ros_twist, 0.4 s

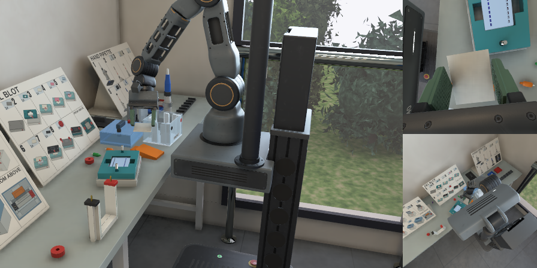R 316 89 139, -15 46 -87, 94 33 1, 57. Base. Camera -199 1250 605, 24 -90 -37, -96 -27 4

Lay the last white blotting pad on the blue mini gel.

twist: {linear: {x: 0.050, y: 0.215, z: -0.060}, angular: {x: 0.01, y: 0.01, z: 0.01}}
gripper: {position: 0.054}
cmd_vel: {linear: {x: 0.000, y: 0.000}, angular: {z: 0.000}}
